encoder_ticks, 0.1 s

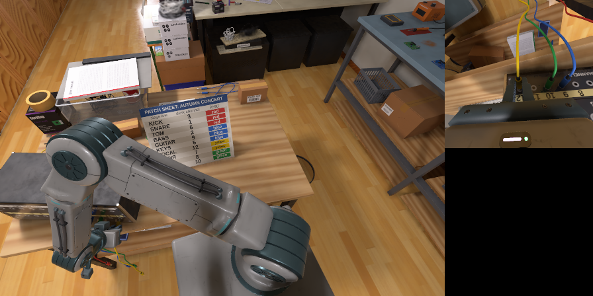R joints -51 63 27 104 -85 55 158, 318 428 810, 50 -15 -85, 31 95 1, 13. Torso joints 608. Base. Head -17 54. Camera -7 129 1610, 56 -17 -81, -29 -96 0
1469,2768,2358,3232,1082,2674,3846,13,608,0,0,2048,1857,2663

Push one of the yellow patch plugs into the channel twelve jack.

1476,2766,2354,3232,1076,2670,3842,0,608,0,0,2048,1857,2663
